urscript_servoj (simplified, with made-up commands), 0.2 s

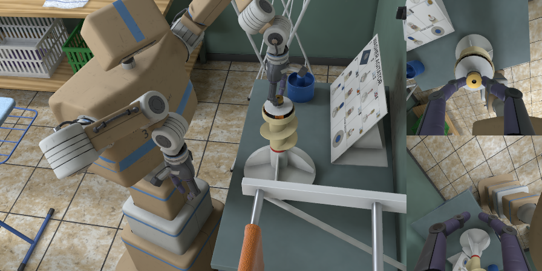R joints 144 28 -111 124 -68 41 21, 300 -201 346, 0 0 -100, -96 27 0, 14, tips 0 -15 146, 0 15 147. L joints 147 16 -129 98 -64 49 -103, 385 199 373, 0 0 -100, 4 -100 0, 22, tips 0 19 146, 0 -19 146. Torso joints 493. Base. Camera 814 -750 1325, -42 55 -72, 86 50 -13
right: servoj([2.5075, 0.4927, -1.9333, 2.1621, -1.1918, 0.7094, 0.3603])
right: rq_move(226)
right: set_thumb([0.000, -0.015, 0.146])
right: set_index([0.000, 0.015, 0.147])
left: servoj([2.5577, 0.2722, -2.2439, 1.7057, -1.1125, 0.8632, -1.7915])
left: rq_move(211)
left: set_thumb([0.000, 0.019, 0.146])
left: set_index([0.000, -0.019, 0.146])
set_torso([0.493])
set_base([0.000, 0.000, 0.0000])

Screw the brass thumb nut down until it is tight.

right: servoj([2.5044, 0.4924, -1.9347, 2.1624, -1.1904, 0.7061, 0.3607])
right: set_thumb([0.000, -0.016, 0.146])
right: set_index([0.000, 0.015, 0.146])
left: servoj([2.5549, 0.2736, -2.2453, 1.7057, -1.1120, 0.8561, -2.2969])
left: rq_move(240)
left: set_thumb([0.000, -0.003, 0.136])
left: set_index([0.000, 0.011, 0.131])
set_torso([0.494])
